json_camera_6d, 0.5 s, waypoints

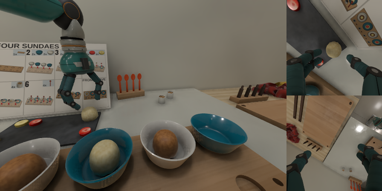R 452 -184 121, 12 81 58, -72 47 -51, 112, tips 0 -65 145, 12 64 147, -12 63 147. L -189 14 344, 1 93 37, 53 -32 79, 59, tips 0 39 146, 12 -38 147, -12 -38 147. Base. Head -13 22. Camera 221, 0 -93 -37
{"right": {"position": [0.452, -0.184, 0.121], "rotation": [0.686, 0.353, -0.636, -0.718, 0.472, -0.512], "gripper": 0.112, "thumb": [0.000, -0.065, 0.145], "index": [0.012, 0.064, 0.147], "middle": [-0.012, 0.063, 0.147]}, "left": {"position": [-0.189, 0.014, 0.344], "rotation": [-0.850, -0.185, 0.493, 0.527, -0.320, 0.788], "gripper": 0.059, "thumb": [0.000, 0.039, 0.146], "index": [0.012, -0.038, 0.147], "middle": [-0.012, -0.038, 0.147]}, "base": [0.000, 0.000, 0.000], "head": [-0.230, 0.384]}

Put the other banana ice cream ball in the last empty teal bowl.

{"right": {"position": [0.452, -0.184, 0.121], "rotation": [0.686, 0.353, -0.636, -0.718, 0.472, -0.512], "gripper": 0.113, "thumb": [0.000, -0.065, 0.145], "index": [0.012, 0.064, 0.147], "middle": [-0.012, 0.064, 0.147]}, "left": {"position": [-0.188, 0.047, 0.356], "rotation": [-0.850, -0.189, 0.492, 0.527, -0.326, 0.785], "gripper": 0.060, "thumb": [0.000, 0.040, 0.146], "index": [0.012, -0.038, 0.147], "middle": [-0.012, -0.038, 0.147]}, "base": [0.000, 0.000, 0.000], "head": [-0.229, 0.384]}
